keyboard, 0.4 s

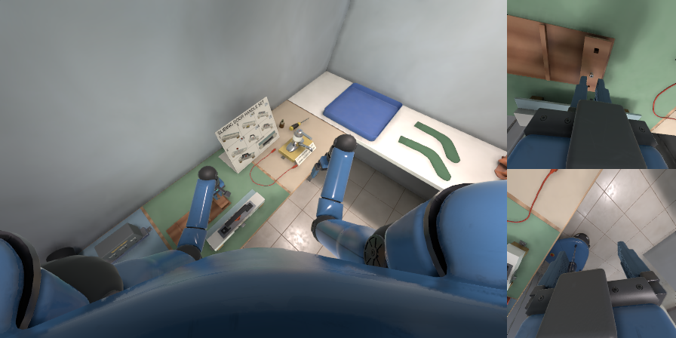R 342 716 405, 0 100 0, 100 0 10, 94. L -190 839 343, 0 100 -1, 70 1 72, 19. Base. Camera 1684, 0 86 52, 100 0 0

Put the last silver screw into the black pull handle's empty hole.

L> f6
